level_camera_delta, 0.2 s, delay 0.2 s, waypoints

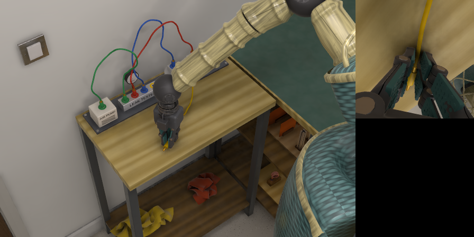R -56 1368 1081, 0 100 -1, 89 0 -45, 12. Camera 1389, -2 76 65, 100 2 0

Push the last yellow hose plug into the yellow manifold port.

R498457511516492501488
